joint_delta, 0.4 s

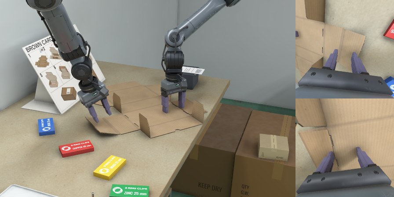R joints 50 9 -111 67 -51 -27 147, 340 -52 816, 0 -3 -100, 1 100 -3, 70. L joints 52 52 -109 86 -29 -3 116, 346 271 860, -1 -33 -94, 2 94 -33, 44. Torso joints 659. Base. Camera -870 853 1517, 77 -50 -40, -54 -84 1

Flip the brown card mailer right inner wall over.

R493509494495533512479499 L507505489462501541467500 B500500500
